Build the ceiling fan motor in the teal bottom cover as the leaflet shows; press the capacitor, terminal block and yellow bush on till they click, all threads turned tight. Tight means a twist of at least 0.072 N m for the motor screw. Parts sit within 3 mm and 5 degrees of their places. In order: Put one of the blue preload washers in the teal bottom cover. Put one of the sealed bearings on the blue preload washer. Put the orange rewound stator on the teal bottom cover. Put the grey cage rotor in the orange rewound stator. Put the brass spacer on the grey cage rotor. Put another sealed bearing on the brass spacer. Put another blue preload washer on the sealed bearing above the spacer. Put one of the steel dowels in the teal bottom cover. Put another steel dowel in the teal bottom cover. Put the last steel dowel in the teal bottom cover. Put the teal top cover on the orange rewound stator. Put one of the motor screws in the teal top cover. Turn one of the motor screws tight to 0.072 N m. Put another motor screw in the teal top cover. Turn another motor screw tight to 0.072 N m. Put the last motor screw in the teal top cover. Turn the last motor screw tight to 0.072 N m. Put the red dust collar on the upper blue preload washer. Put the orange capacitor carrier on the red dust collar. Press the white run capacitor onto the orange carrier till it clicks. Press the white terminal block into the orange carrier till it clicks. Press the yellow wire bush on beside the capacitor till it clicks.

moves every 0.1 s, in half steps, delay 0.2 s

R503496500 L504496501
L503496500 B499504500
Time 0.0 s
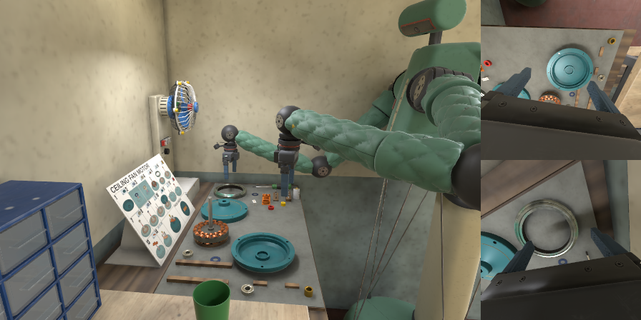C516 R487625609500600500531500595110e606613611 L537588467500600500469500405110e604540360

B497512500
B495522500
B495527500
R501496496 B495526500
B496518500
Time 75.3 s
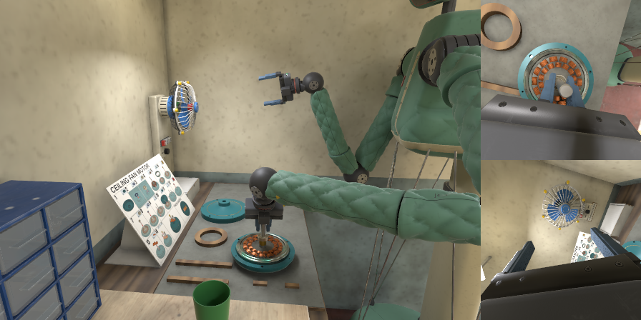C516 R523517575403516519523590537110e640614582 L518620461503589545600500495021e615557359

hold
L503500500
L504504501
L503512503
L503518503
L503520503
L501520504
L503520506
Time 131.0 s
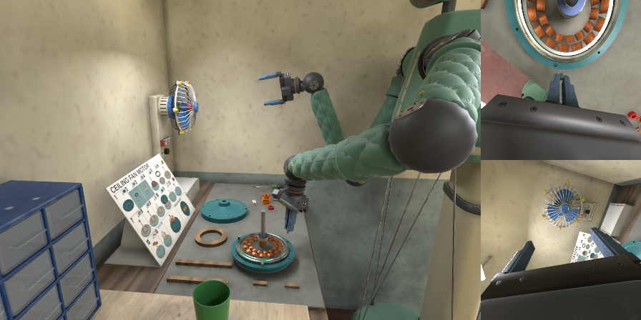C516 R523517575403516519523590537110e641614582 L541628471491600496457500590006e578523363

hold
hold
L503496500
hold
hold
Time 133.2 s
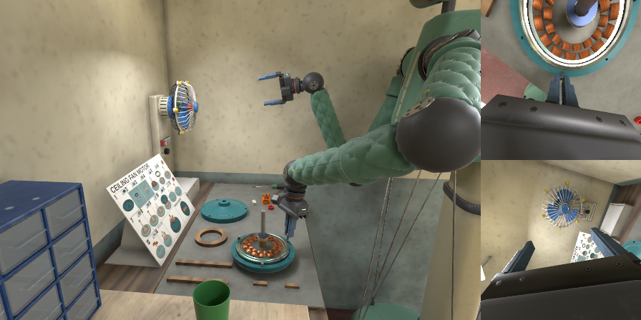C516 R523517575403516519523590537110e641614582 L540632469491599495459501591006e579524363

L503520500
L504522501
L504524501
L503522500
L503520500
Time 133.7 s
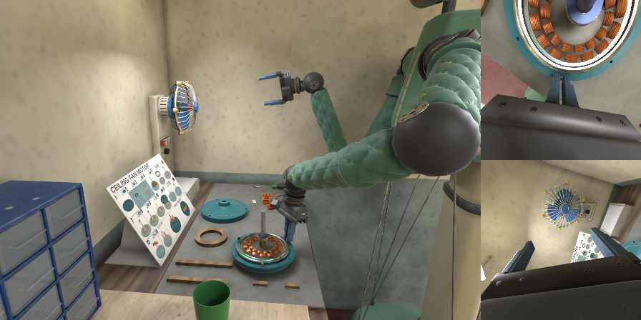C516 R523517575403516519523590537110e641614582 L540635469491599494458502591006e578525364

L503512500
L503506500
L503500500
L503496500
L501492501
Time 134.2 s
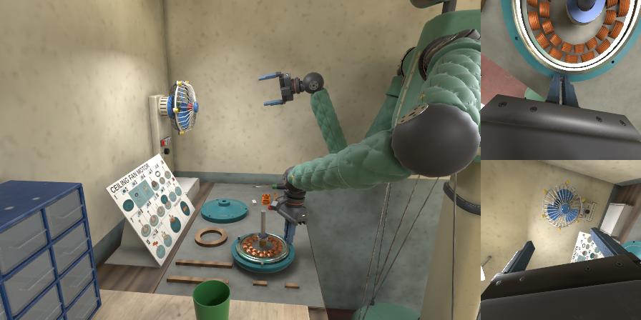C516 R523517575403517519523590537110e641614582 L540636469491599494459502591006e578526364

hold
hold
hold
hold
hold
L503492500500498500510
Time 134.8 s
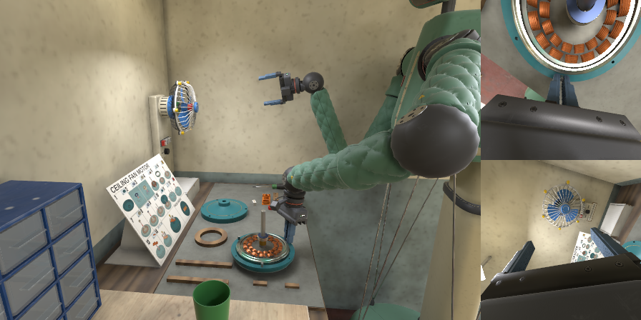C516 R523517575403516519523590537110e641614582 L540636469492600494459502591006e578526364

hold
hold
L504492501
hold
hold
hold
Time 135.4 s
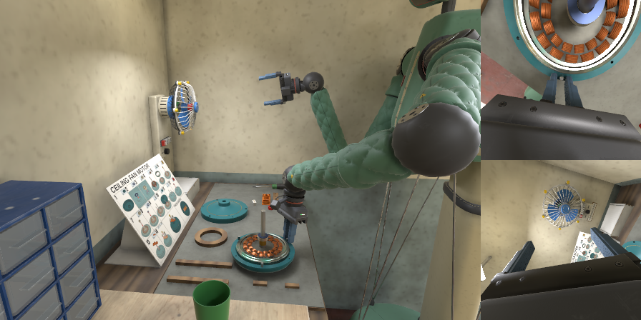C516 R523517575403516519523590537110e641614582 L540635469492600495458502591016e579525364

L501498501
L501496501499500501540
L501490501499500501540
L504484501500502500540
L503476500500500500524
L503472503
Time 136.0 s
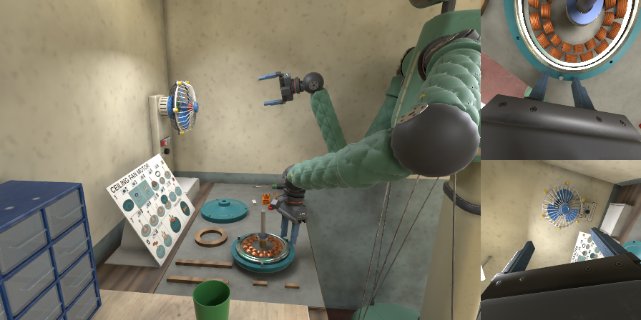C516 R523517575403517519523590537110e641614582 L540635469491599494458502591055e579525364

L499470507
L491472514500498503500e487494507
L481478527499496504500e474502520
L471484542497492503500
L457490559496490504500
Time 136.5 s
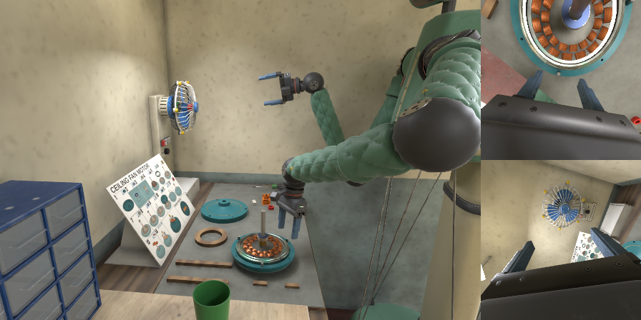C516 R523517575403516519523590537110e641614582 L538628471490599494457501590068e577523365

L445494570496486507500
L440494581494484508500
L435492586494484508500
L432492591493484510500
L433494588493482510500
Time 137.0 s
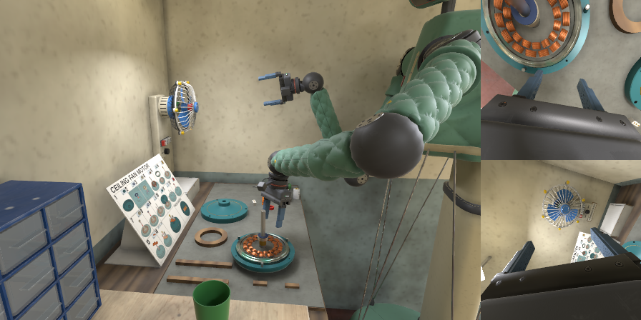C516 R523517575403517519523590537110e641614582 L526627487487599489447502585068e566530376

L434494590493482510500e437532601
L433492588494484508500e441526603
L433492588494484508500e445524604
L433494588493482510500
L433492588493482510500
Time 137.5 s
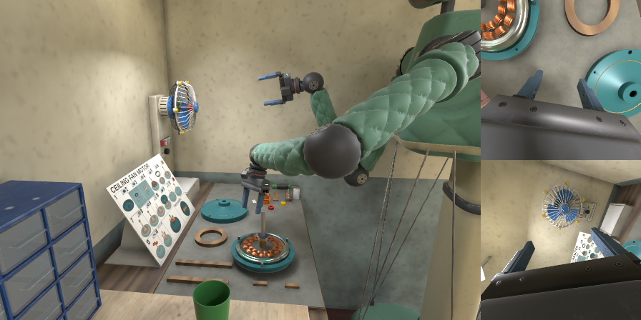C516 R523517575403517519523590537110e641614581 L508626510482597481435503576068e551539401

L435492588494484508500
L438494583494486508500
L444494577496486510500
L453492566496488510500
L464494549497490506500
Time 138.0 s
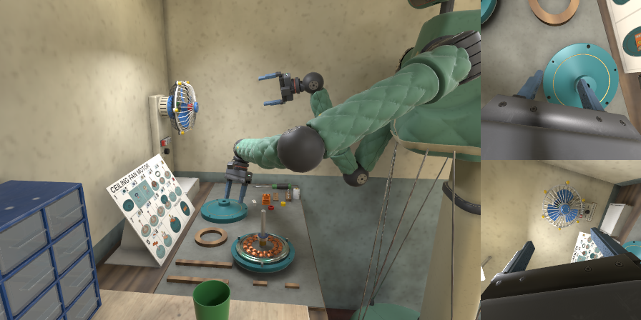C516 R523517575403517519523590537110e641614581 L489625534478594472423501564068e539545432

L476494532497494503500
L487496521499496504500
L496496510500498503500
hold
L501496501
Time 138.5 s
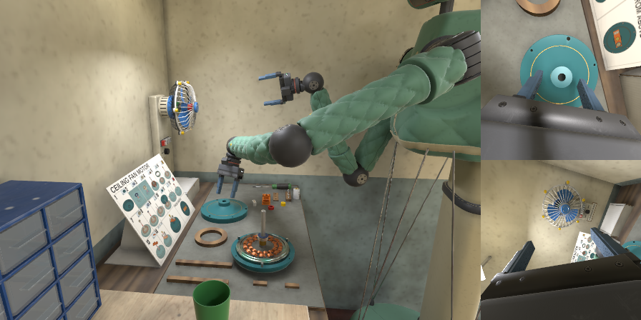C516 R523517575403517519523590537110e641614581 L483625542477592469420500559068e536546443

hold
hold
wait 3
L503500500
L501506501
L501518501e498506518
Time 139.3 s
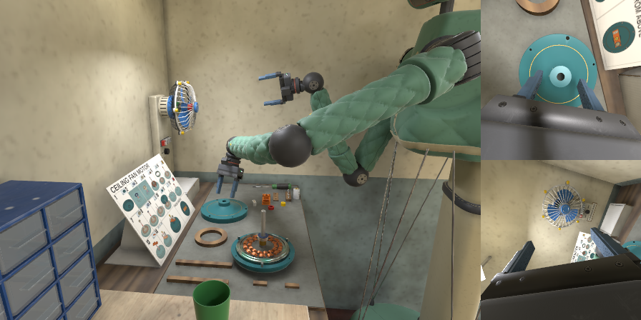C516 R523517575403517519523590537110e641614581 L483625542477592469420500559068e536546443

L503526503
L503528503
L503530503
L501522501
L503512500
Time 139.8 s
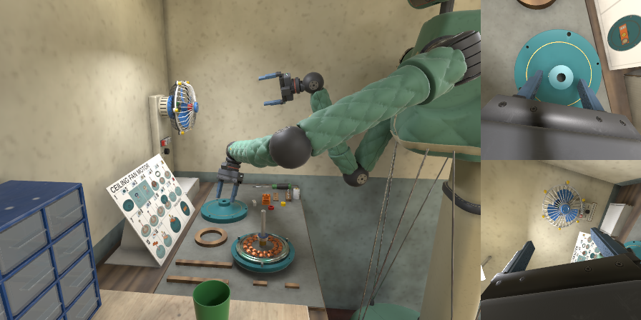C516 R523517575403517519523590537110e640614581 L482632542477592469420500559068e537548445

L503502500
hold
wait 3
L501496501500500500460
L501496501500500500460
L501496501500500500460
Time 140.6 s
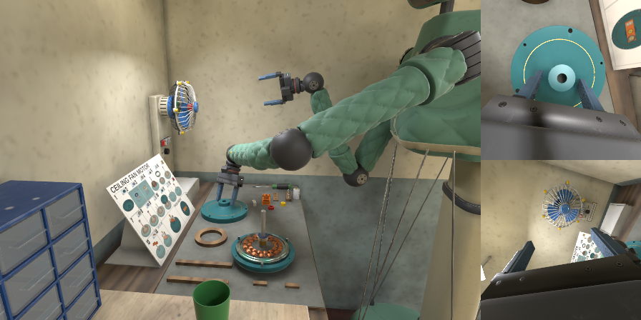C516 R523517575403517519523590537110e640614581 L483634542477592469420500559068e537549445

L503498500499500501460
L503498500499500501490
L503498500500500500490
L503498500500500500490
hold
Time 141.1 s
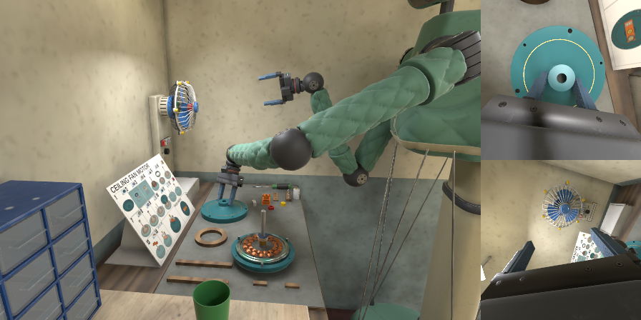C516 R523517575403517519523590537110e640614581 L482634542477592469420500559050e537549446

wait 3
L503494500
L503488500
L504480496
L509472489500498500500
L514462475500494500500
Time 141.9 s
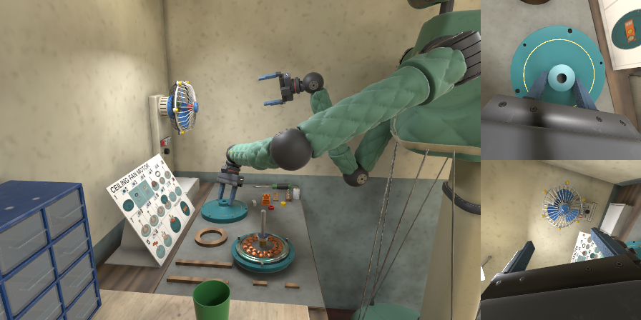C516 R523517575403517519523590537110e640614581 L482634542477592469420500559050e537548445

L520450463500492500500
L526442447500490500500
L532438435500488500500
L536436423499484501500
L539432420499484501500e514470425
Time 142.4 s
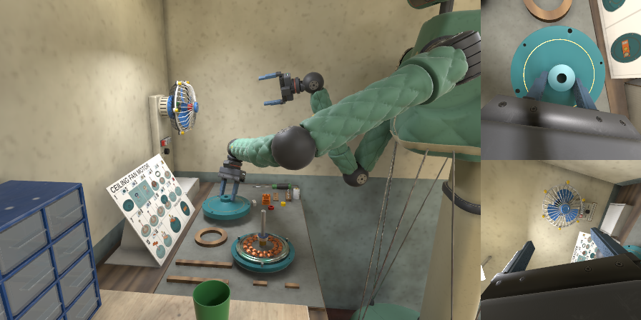C516 R523517575403516519523590537110e641614581 L487624532479592468416500554050e539544431

L541430416500484500500e516466422
L541428416500484500500
L541428416499484499500
L541428416497484500500
L539430417499484501500
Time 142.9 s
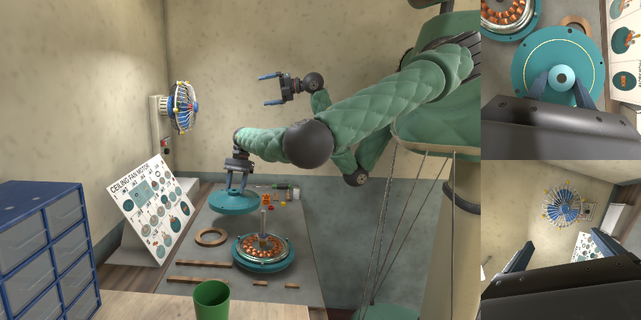C516 R523517575403516519523590537110e640614581 L495609513483592466410500543050e543537414

L539434417499482501500
L539442414500482500500
L542452411500482500500
L542470409499482499500
L544486407499482499500e550472431
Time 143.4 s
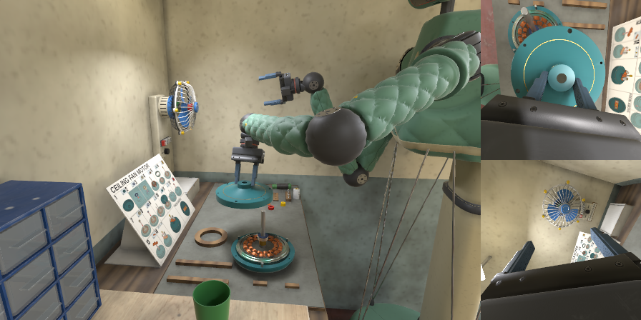C516 R523517575403516519523590537110e640614581 L505592489489592463404500528050e554527389

L543504410497482500500e552474433
L539514420499484501500
L533518434500488500500
L526516449500490500500
L517512469
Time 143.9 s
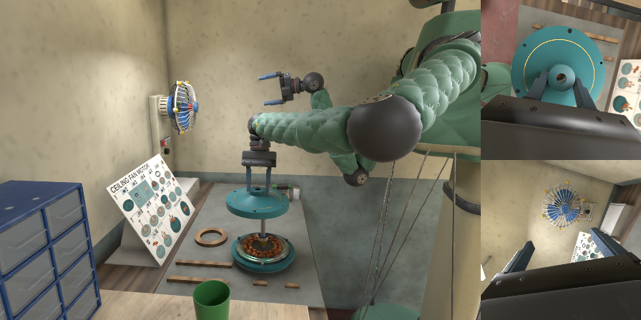C516 R523517575403516519523590537110e641614581 L515593466495592462401500513050e568521371

L510508482497496500500
L507500493
L504496499
hold
hold
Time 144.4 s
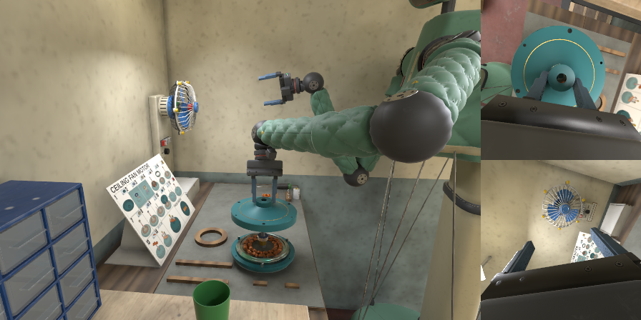C516 R523517575403517519523590537110e641614582 L518596459497592461400500509050e571520368

hold
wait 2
L501498501500500500500
L501502501
L501510501
L501516501500502500500
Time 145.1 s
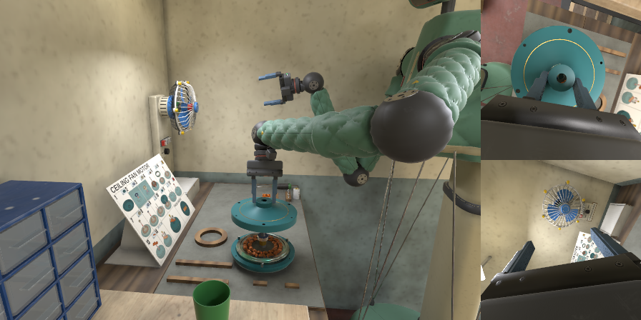C516 R523517575403517519523590537110e641614581 L518597459497592461400500509050e571521368

L501524501
L503526500
L504522501500500500500
L504516501
L501508501
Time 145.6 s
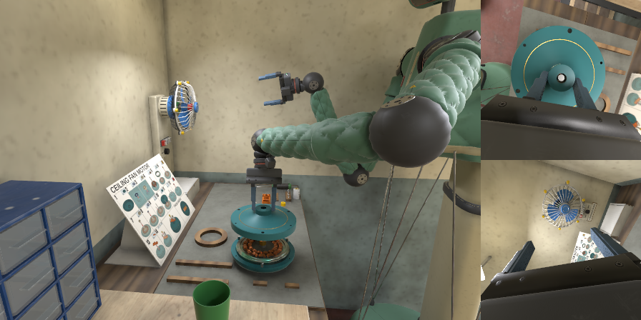C516 R523517575403517519523590537110e641614581 L518604459497592462400500510050e571523369

L501502501
hold
hold
hold
L503500503
L504510501
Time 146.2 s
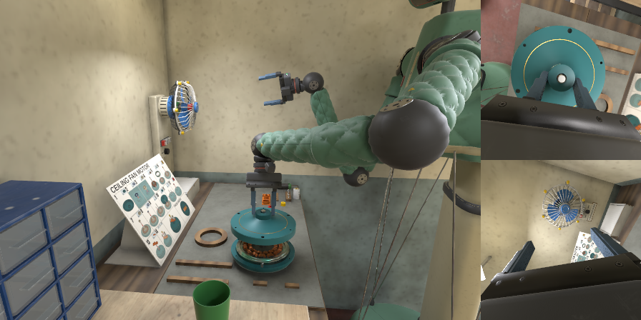C516 R523517575403517519523590537110e641614581 L518606459497592462400500510050e571524369

L504526501
L504538501
L503548503
L501550501
L501544501e491516514
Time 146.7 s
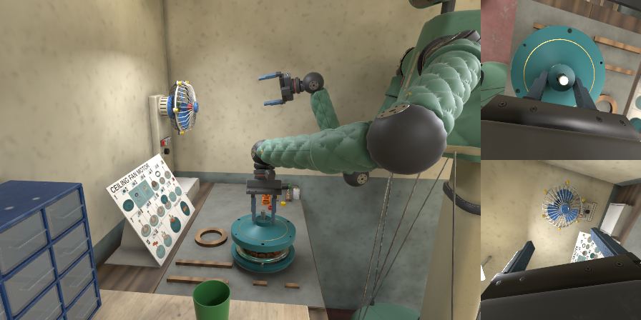C516 R523517575403517519523590537110e641614581 L518615459497592462400501510050e571527371

L504534501
L503524503
L506516503
L503506500
L503500500
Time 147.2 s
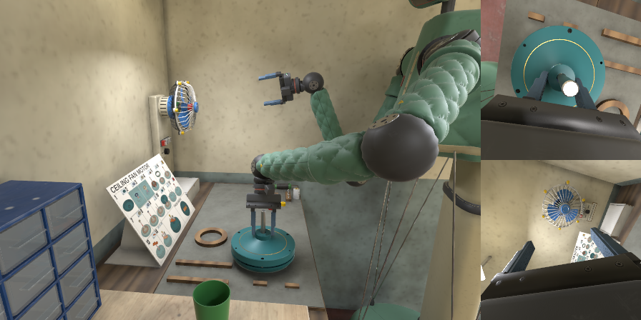C516 R523517575403517519523590537110e641614581 L518625459497592462400500510050e570531373

L501496501
L501494501
hold
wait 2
L503498500500500500510
hold
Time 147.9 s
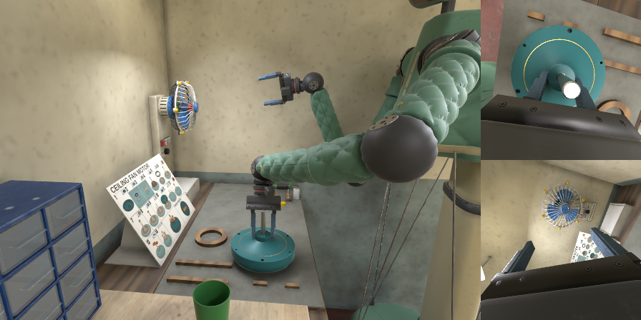C516 R523517575403517519523590537110e641614581 L518626459497592462400501510050e570531373

hold
hold
hold
hold
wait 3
L503488503
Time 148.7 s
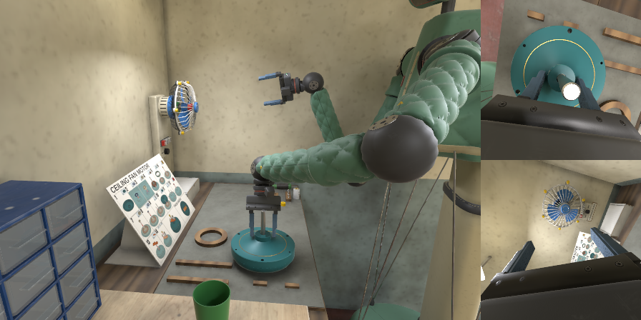C516 R523517575403517519523590537110e641614581 L518626459497592462401501510060e570531373

L503482506501498501500
L507476516501496501500
L514474528503490503500
L521474550503484503500
L526478567506478503500
L532486587507472504500
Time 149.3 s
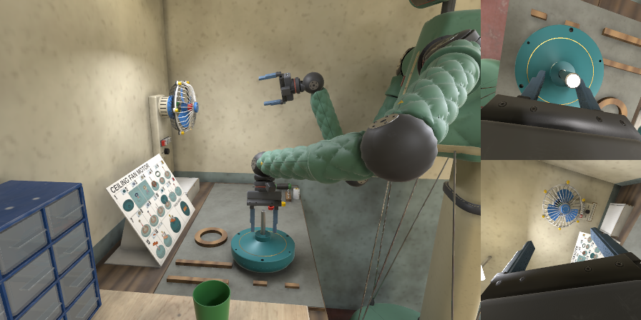C516 R523517575403516519523590537110e641614582 L519621463497593463400499505060e569531374

L536494599508468506500e467540552
L541502608510466507500
L541504611510464507500
L543506612510462507500
L541506611508462506500
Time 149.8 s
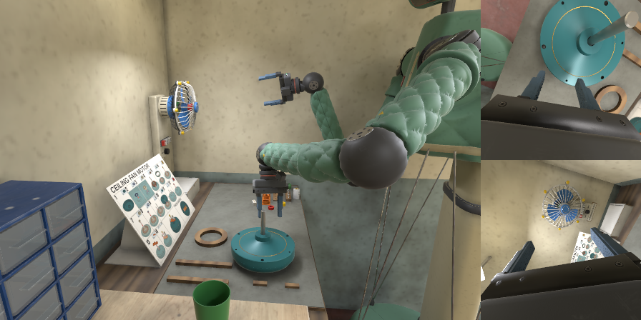C516 R523517575403517519523590537110e640614581 L528620486502595470402495478060e562542387

L543506612511462506500e478554572
L540506609511464506500
L541506614510464507500
L540506612510464507500
L538504611510464507500
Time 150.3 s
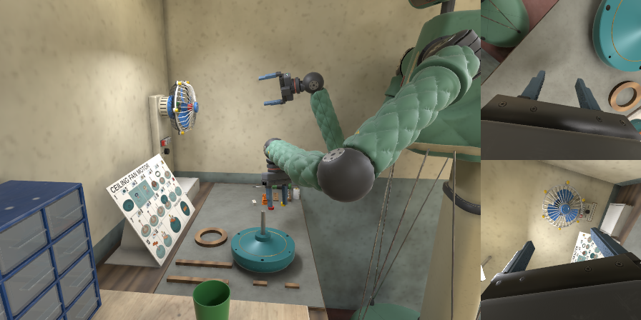C516 R523517575403517519523590537110e640614581 L538622514505598480415493447060e557556405

L541506614511462506500
L541506614510462507500e498554586
L538506608510464507500
L538504611510464507500
L538506611510464507500
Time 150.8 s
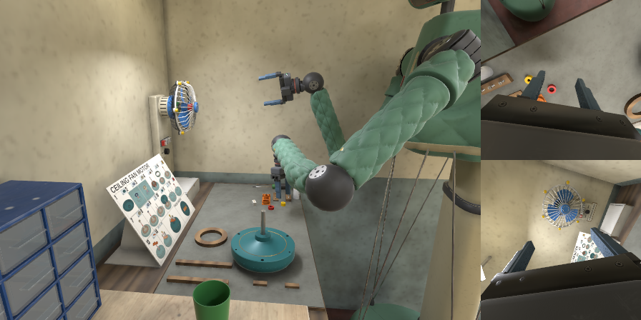C516 R523517575403517519523590537110e640614581 L547624540505599489435494424060e557568422

L536512599510468507500
L530514585508472506500
L525516568507478504500e511530557
L518514550506484503500e508520543
L511512531503490503500e507512527
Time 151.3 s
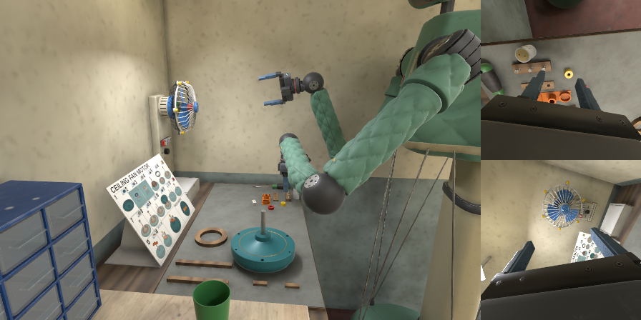C516 R523517575403517519523590537110e640614581 L555627566501600497461498408060e561582443

L507508516501494501500
L504504507
hold
hold
hold
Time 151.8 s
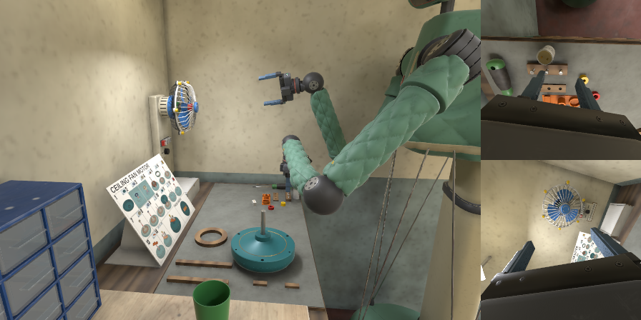C516 R523517575403516519523590537110e641614581 L558631574500600500469500405060e563585449

hold
hold
hold
L503498500500500500462
hold
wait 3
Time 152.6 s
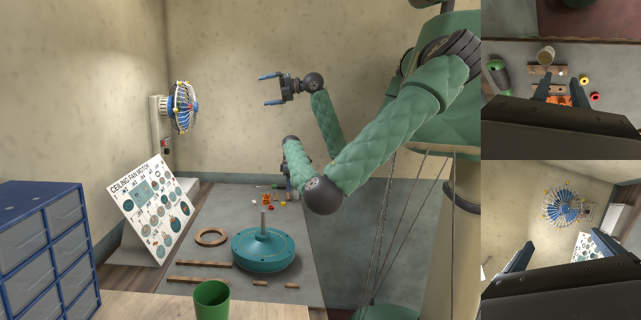C516 R523517575403517519523590537110e641614581 L558631574500600500469500405022e563585449

hold
L501500501
L501504501
L501510501
L503516500
L503522500
L503526500
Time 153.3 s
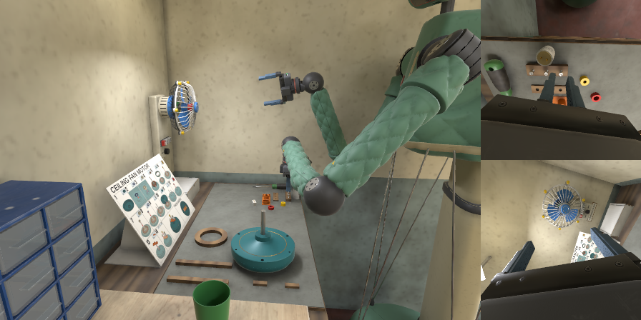C516 R523517575403517519523590537110e641614581 L558633574500600500469500405022e563585449

L501522501
L500514500
L501506501
hold
hold
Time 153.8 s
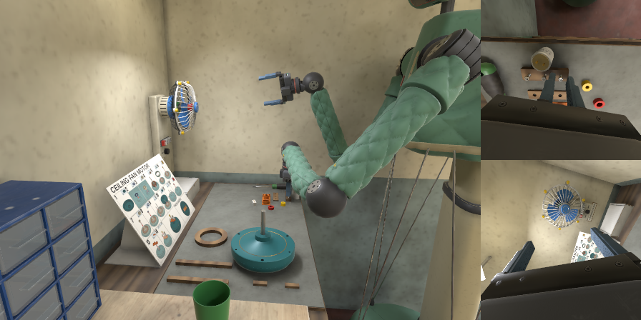C516 R523517575403517519523590537110e641614581 L558638573500600500469500405022e565587448

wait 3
L501498501500500500478
hold
hold
L503496500
hold
hold
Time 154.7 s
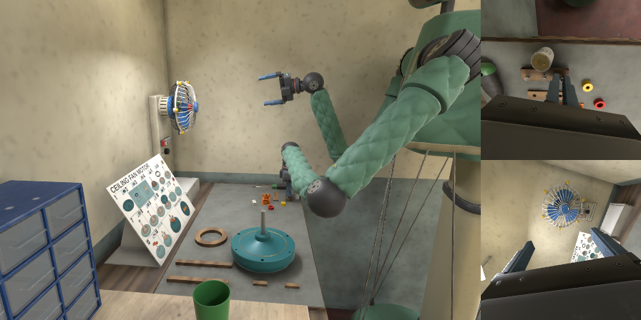C516 R523517575403517519523590537110e641614581 L558638574500600500469500405008e565587448

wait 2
L501490501
L501482501
L501472501
L503468500
L501466496499498501500
L500466486500496500500
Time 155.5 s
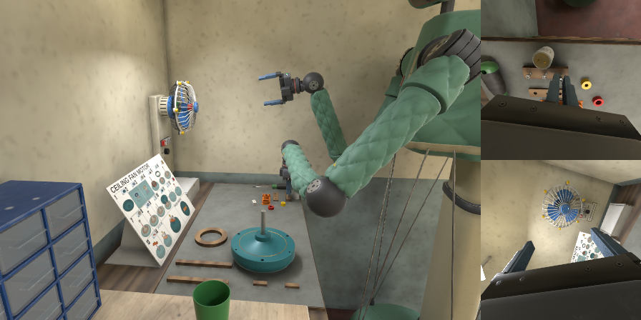C516 R523517575403517519523590537110e641614581 L557634574500600500469500405008e564586448

L499470470500490500500e493488473
L495480452500484500500
L492486429500478500500
L490490412500474500500
L487488401499470501500
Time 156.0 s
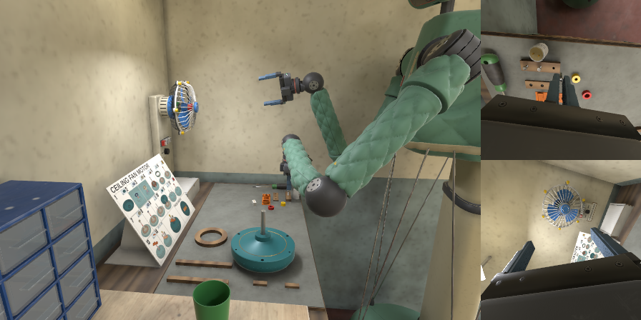C516 R523517575403517519523590537110e640614581 L556628566500600500477500403008e564584438

L487488392497466500500
L486488388499464499500e529476399
L484490384500464500500e532468393
L484490387500464500500e535466396
L484488387500464500500e538462399
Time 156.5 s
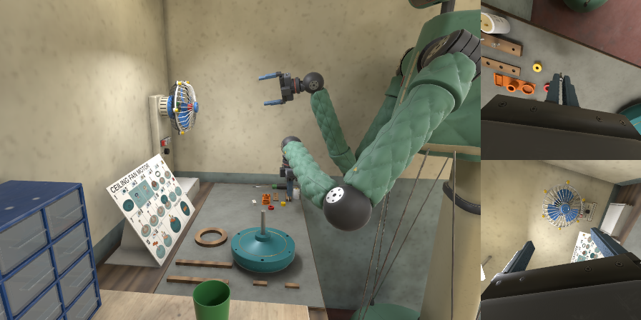C516 R523517575403516519523590537110e640614581 L552626539500600500506500400008e572579412

L486488385499464501500
L486488385499464501500
L486488385499464499500
L484488387499464499500
L484488384500464500500e542430409
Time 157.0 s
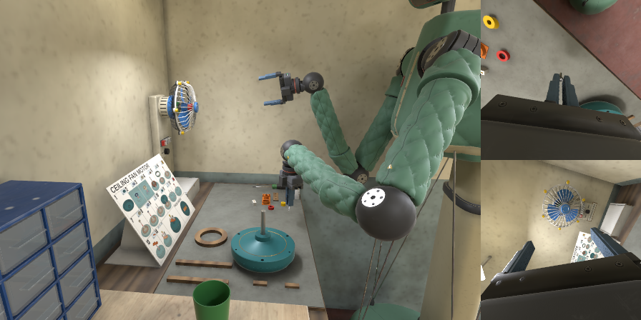C516 R523517575403516519523590537110e640614581 L547623509500600500537500407008e583568386

L486488385499464501500e542424411
L484488384500464500500e542418417
L486490388500464500500
L484492384500464500500
L486494385499464501500
